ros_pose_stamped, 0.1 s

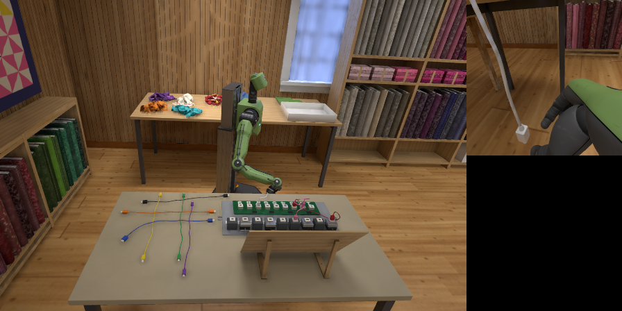R 330 -608 642, 26 -55 -80, -93 -37 -4, 16, tips 15 25 124, 15 68 126, 7 44 74, -10 40 66. Base. Camera 524 -2007 1801, -25 84 -47, 95 31 6
pose: {position: {x: 0.3297, y: -0.6085, z: 0.6422}, orientation: {x: 0.781, y: -0.536, z: 0.275, w: 0.163}}
gripper: {position: 0.0156}
thumb: {thumb_x: 0.0148, thumb_y: 0.0253, thumb_z: 0.1242}
index: {index_x: 0.0149, index_y: 0.0681, index_z: 0.1256}
middle: {middle_x: 0.0065, middle_y: 0.0437, middle_z: 0.0744}
ring: {ring_x: -0.0098, ring_y: 0.0403, ring_z: 0.0661}
base: {forward: 0.0000, left: 0.0000, turn_left: 0.000}

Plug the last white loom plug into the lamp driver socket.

pose: {position: {x: 0.3296, y: -0.6095, z: 0.6433}, orientation: {x: 0.781, y: -0.536, z: 0.275, w: 0.164}}
gripper: {position: 0.0154}
thumb: {thumb_x: 0.0145, thumb_y: 0.0253, thumb_z: 0.1242}
index: {index_x: 0.0146, index_y: 0.0685, index_z: 0.1255}
middle: {middle_x: 0.0064, middle_y: 0.0438, middle_z: 0.0746}
ring: {ring_x: -0.0098, ring_y: 0.0406, ring_z: 0.0657}
